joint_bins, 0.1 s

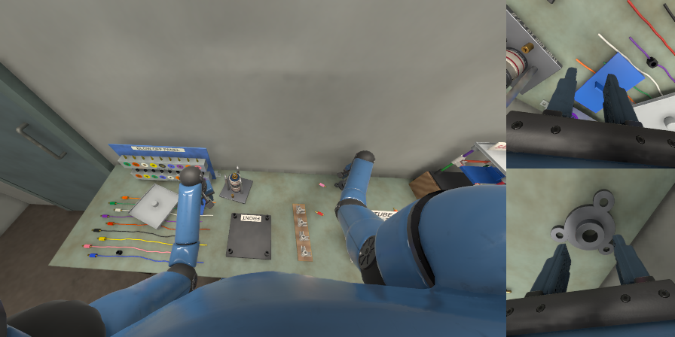R joints 43 33 56 -6 -79 32, 492 -631 58, 5 -19 -98, 96 27 0, 56. L joints -12 9 109 0 -112 28, 481 134 143, 9 -1 -100, -28 96 -4, 36. Torso joints 740. Base. Camera 102 -13 856, 58 -11 -81, -19 -98 0

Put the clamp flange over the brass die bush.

128 128 126 128 130 128 152 128 128 128 128 128 128 98 128 128 128 128
